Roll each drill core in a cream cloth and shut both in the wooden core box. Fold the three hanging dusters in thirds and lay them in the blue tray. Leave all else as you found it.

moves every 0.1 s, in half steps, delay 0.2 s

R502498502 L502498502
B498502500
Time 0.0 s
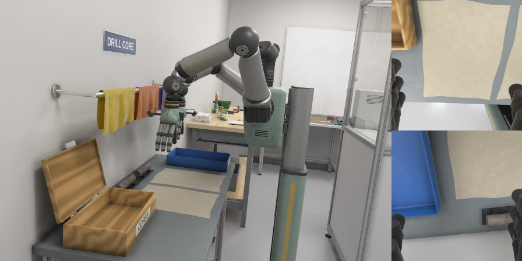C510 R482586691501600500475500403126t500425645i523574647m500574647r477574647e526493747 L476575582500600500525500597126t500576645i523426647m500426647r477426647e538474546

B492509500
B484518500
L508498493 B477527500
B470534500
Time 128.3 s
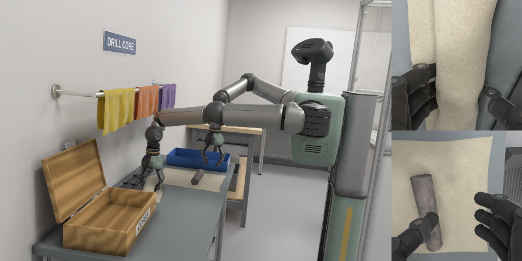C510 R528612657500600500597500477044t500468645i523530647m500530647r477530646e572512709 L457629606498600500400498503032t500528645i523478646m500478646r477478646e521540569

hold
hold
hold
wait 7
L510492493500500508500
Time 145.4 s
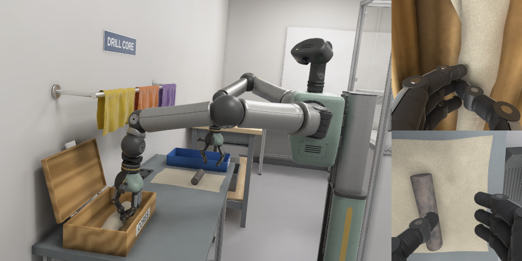C510 R527612657501600500597499477044t500468645i523530647m500530647r477530646e572512709 L446621512493600501401492515000t500507644i523503644m500494648r477501644e522529496

L488500503
L488502503500500502500
L486502503500500502500
L484502503500500502500
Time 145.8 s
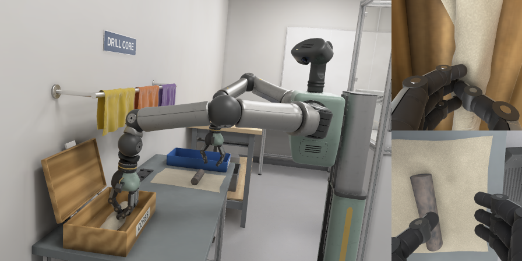C510 R527611657500600500597500477044t500468645i523530647m500530647r477530646e572512709 L443620512492600501401492515000t500504643i523503644m500493648r477501644e520530499

L484502503500500502500
L484504503500500502500
L486506503500500502500
L486506503
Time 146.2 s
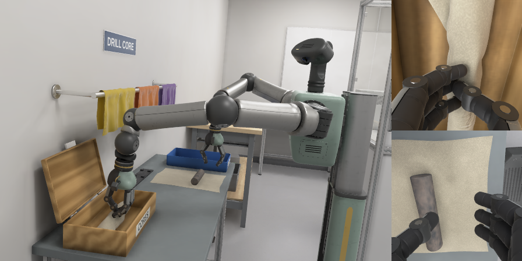C510 R527612657500600500597500477044t500468645i523530647m500530647r477530646e572512709 L440619513490600501402490515000t500503642i523503644m500492648r477501644e519530503

L486504503500502502500
L486506503
L486506503500500502500
L486506503
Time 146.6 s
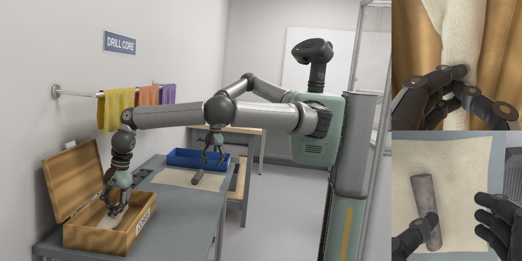C510 R527612657500600500597500477044t500468645i523530647m500530647r477530646e572512709 L436618514489599501402489515000t500504643i523503644m500492648r477501644e517531508

L486506503502500502500
L486506503502500504500
L488506503
L490506503
